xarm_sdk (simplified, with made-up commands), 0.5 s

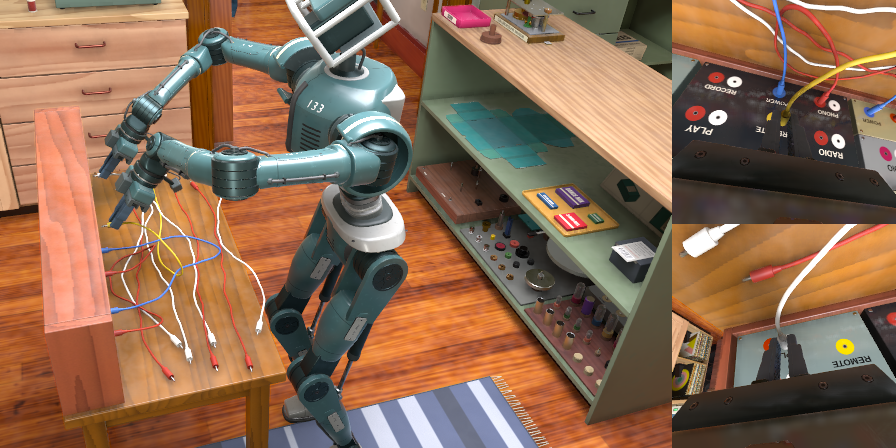R 567 -304 951, 59 -2 -81, 2 100 -1, 11. L 568 7 1008, 58 1 -82, -2 100 0, 11. Base. Camera 618 1392 1979, -32 -75 -58, -94 35 7
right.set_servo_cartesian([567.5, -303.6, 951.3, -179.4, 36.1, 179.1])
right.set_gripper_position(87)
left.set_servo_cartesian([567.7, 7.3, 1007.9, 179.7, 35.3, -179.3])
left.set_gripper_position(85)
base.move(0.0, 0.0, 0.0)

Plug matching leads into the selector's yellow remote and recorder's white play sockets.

right.set_servo_cartesian([575.1, -302.1, 932.2, -179.5, 36.0, 179.9])
right.set_gripper_position(1)
left.set_servo_cartesian([577.5, -2.9, 991.6, 179.9, 35.1, -180.3])
left.set_gripper_position(0)
base.move(-0.1, 0.0, 0.0)
